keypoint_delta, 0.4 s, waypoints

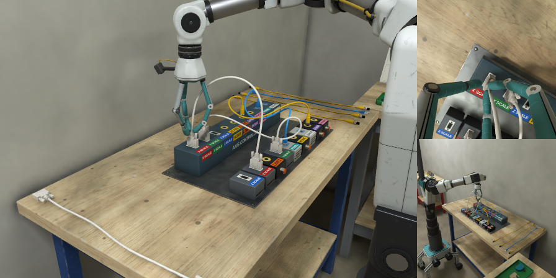R -49 405 960, -1 100 0, 58 0 82, 11, tips 0 -16 200, 8 5 198, -8 6 198. Base. Camera 532, 0 41 91, 100 0 0

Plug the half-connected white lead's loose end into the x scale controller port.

R499502501481501469523501528t500494500i520511503m477510504 B500500500
